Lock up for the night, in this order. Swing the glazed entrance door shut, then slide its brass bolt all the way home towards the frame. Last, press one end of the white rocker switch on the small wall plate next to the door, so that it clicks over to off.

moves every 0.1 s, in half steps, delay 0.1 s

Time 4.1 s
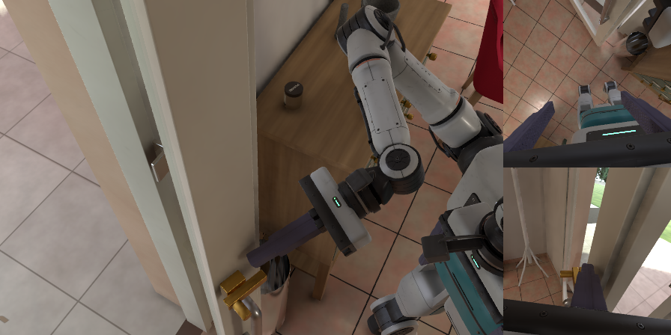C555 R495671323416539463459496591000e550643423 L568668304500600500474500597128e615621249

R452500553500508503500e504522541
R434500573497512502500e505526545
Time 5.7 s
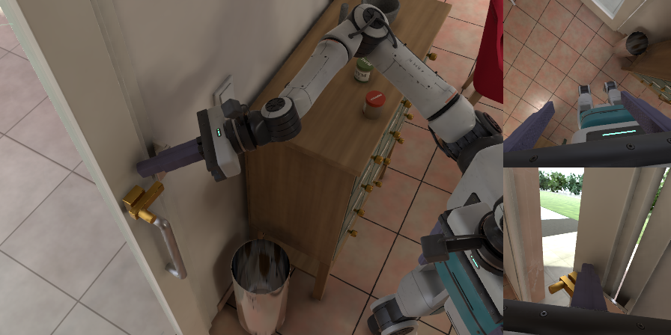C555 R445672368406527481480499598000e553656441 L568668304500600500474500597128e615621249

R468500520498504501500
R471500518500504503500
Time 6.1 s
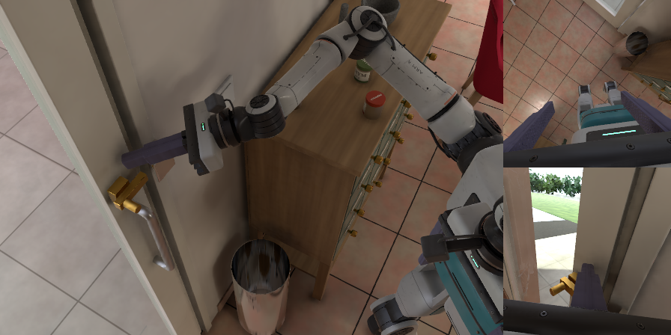C555 R438671372405526484483500599000e552655440 L568668304500600500474500597128e615621249

hold
R502500496
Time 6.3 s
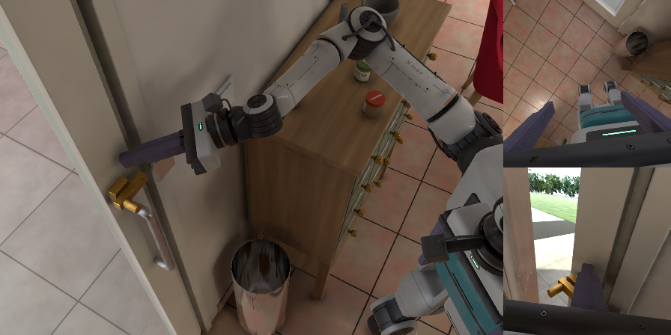C555 R437671373405526484483500599000e551655439 L567668304500600500474500597128e615621249

R509504472
R515508441497500500500
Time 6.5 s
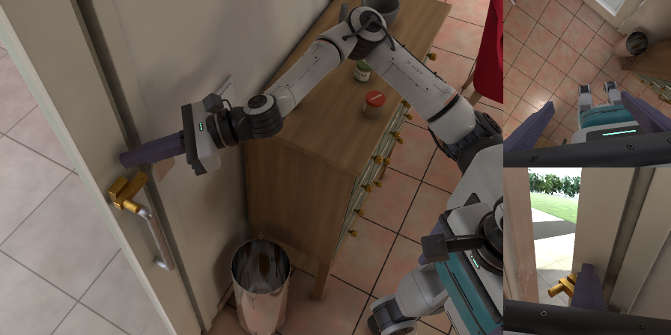C555 R437671372405526484484500599000e551655439 L568668304500600500474500597128e615621249

R508514424e471494452
R496522420e466498441
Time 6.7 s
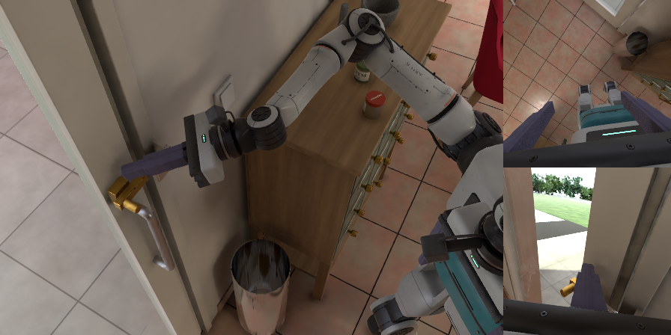C555 R439673364405526484484501599000e550654436 L568668304500600500474500597128e615621249

R485534423e463506436
R479544432498502501500
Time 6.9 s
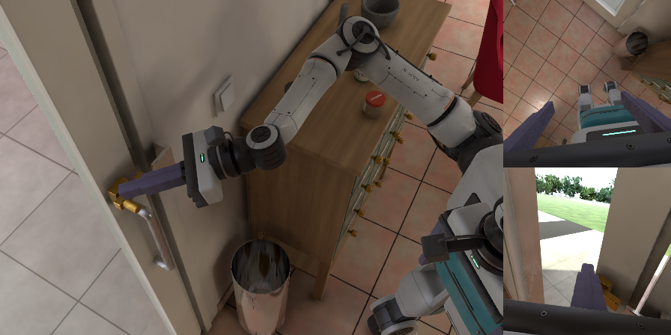C555 R438675355405526484484501599000e546654430 L568668304500600500474500597128e615621249

R480550450
R485552471498500501500e479528473
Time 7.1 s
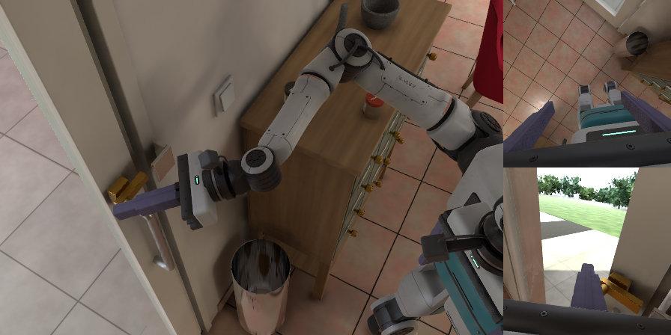C555 R436681348405526485485502599000e542655423 L567668304500600500474500597128e615621249

R496542498e490524500
R507528517e501508516
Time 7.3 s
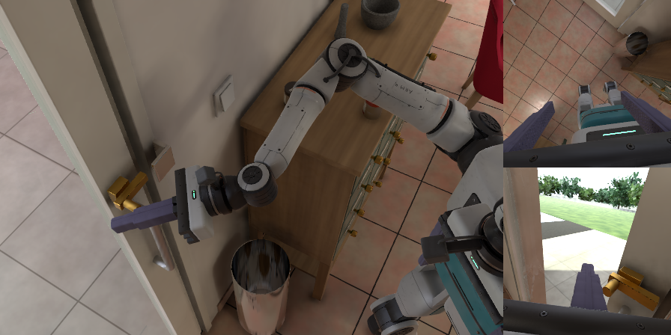C555 R434686346404525485485502599000e539658419 L567668304500600500474500597128e615621249

R515514529e513490525
R518504533
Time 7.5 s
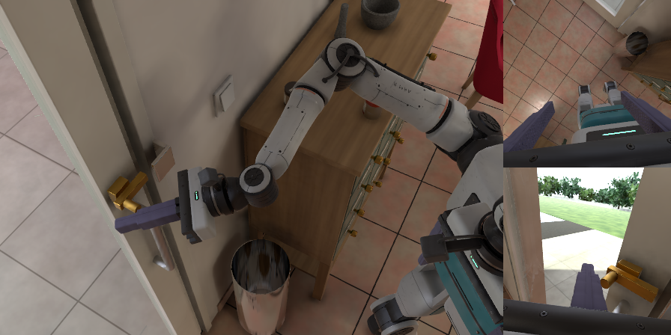C555 R435689349404525485485502599000e539659421 L567668304500600500474500597128e615621249

R521500537
R520500540499502498500
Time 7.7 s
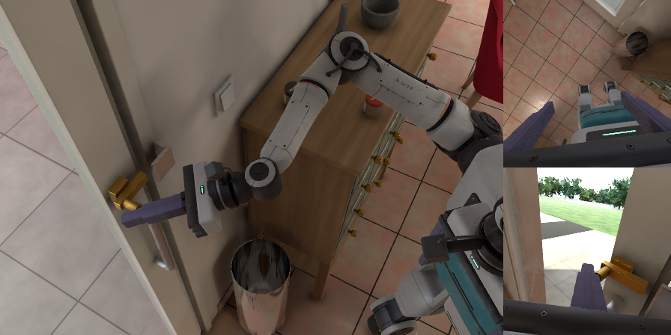C555 R437689351405525483483502599000e541658424 L567668304500600500474500597128e615621249

R522500553
R525500556
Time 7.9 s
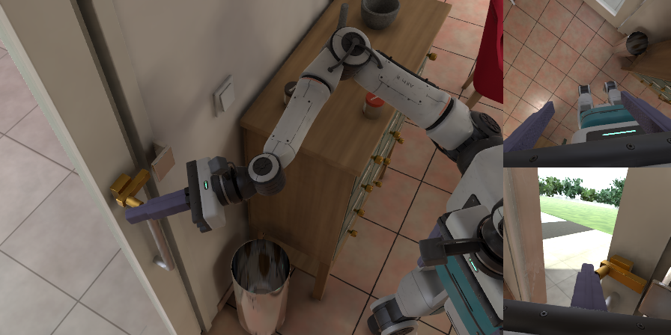C555 R439689353405525483483502599000e543658428 L567668303500600500474500597128e615621249

R525500553
R522500548e525488532
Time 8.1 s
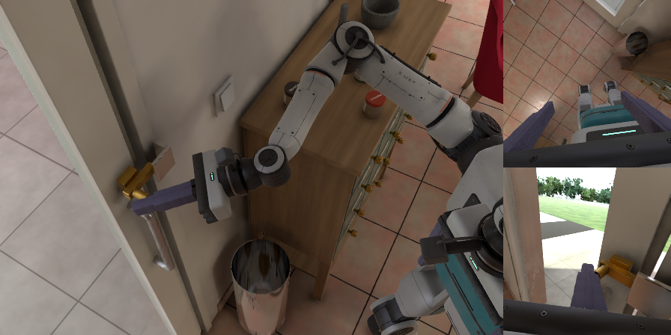C555 R442689358405525483483503598000e545658432 L567668304500600500474500597128e615621249

R515500539e520484518
hold
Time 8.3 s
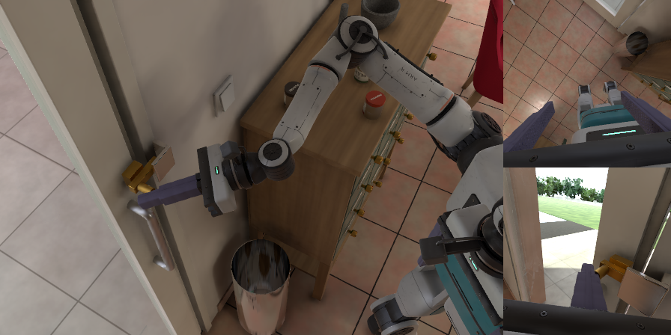C555 R444689361405525483483503598000e547657435 L567668304500600500474500597128e615621249

R505500521500506500500
hold
